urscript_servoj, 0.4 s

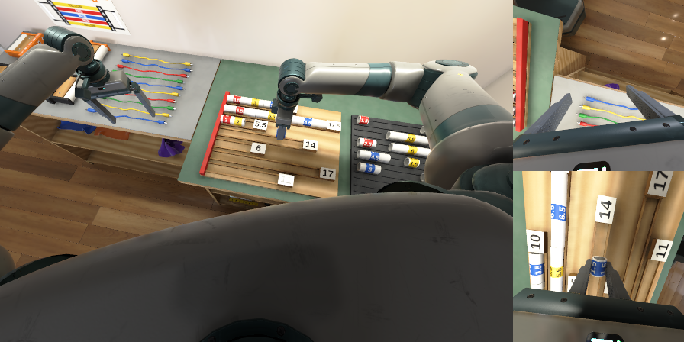R joints 60 42 -84 113 64 -86 4, 507 -193 884, -1 0 -100, -92 39 0, 32. L joints 62 44 -66 88 70 -92 39, 649 329 947, 0 0 -100, 0 100 0, 128. Torso joints 834. Base. Head -12 68. Camera 113 -12 1533, 37 -8 -93, -21 -98 0
servoj([1.0495, 0.7274, -1.4611, 1.9754, 1.1216, -1.5045, 0.0754]) # right
rq_move(192) # right
servoj([1.0788, 0.7761, -1.1584, 1.5410, 1.2240, -1.6096, 0.6866]) # left
rq_move(0) # left
set_torso([0.834])
set_base([0.000, 0.000, 0.0000])
set_head([-0.2101, 1.1793])

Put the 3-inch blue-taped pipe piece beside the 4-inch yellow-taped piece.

servoj([1.1035, 0.4803, -1.4424, 1.6635, 1.1451, -1.5140, 0.0016]) # right
rq_move(212) # right
servoj([1.0784, 0.7771, -1.1579, 1.5427, 1.2248, -1.6092, 0.6869]) # left
set_base([0.000, 0.000, -0.0002])
set_head([-0.2073, 1.1793])
